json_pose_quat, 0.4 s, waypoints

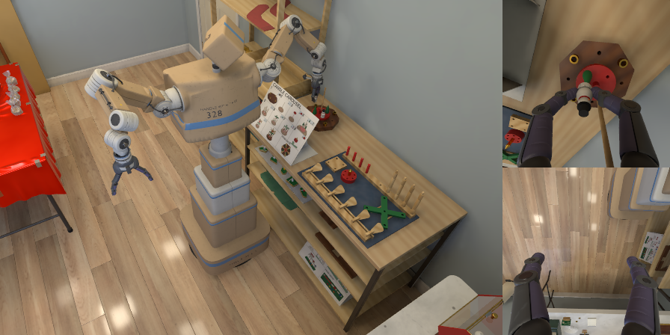R 287 -520 345, 0 0 -100, 0 100 0, 126, tips 0 -74 146, 0 74 147. L -13 650 164, 7 2 -100, -53 85 -2, 16, tips 0 14 145, 0 -18 146. Base. Camera 1318 -619 1417, -59 37 -72, 51 86 2
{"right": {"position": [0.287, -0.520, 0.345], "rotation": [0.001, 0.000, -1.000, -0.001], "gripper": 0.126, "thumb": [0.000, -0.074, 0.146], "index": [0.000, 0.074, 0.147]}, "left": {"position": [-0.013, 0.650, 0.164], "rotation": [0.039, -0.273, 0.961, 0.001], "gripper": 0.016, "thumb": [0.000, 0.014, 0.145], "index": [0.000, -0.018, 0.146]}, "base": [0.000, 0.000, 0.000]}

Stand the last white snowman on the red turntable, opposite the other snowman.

{"right": {"rotation": [0.002, 0.000, -1.000, 0.000]}, "left": {"position": [-0.027, 0.693, 0.115], "rotation": [0.040, -0.015, 0.999, -0.010], "gripper": 0.002, "thumb": [0.000, 0.000, 0.139], "index": [0.000, 0.004, 0.136]}}
